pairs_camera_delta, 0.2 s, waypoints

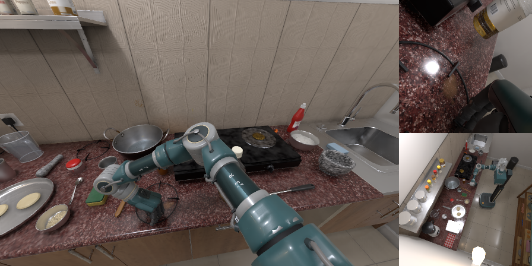R -178 320 519, 2 94 34, 99 -6 12, 0, tips 16 39 124, 22 53 126, 4 53 124, -13 48 122, -28 50 109. Base. Head -21 35. Camera 1430, 0 -82 -58

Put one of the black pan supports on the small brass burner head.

position x=+0 y=-2 z=-1 thumb thumb_x=+2 thumb_y=+18 thumb_z=-8 index index_x=-2 index_y=-13 index_z=-5 middle middle_x=+0 middle_y=-4 middle_z=-2 ring ring_x=+1 ring_y=-3 ring_z=-1 little little_x=+0 little_y=+0 little_z=+0 | base forward=+0 left=+0 turn_left=+0.0 | head pan=+0.1 tilt=+0.0
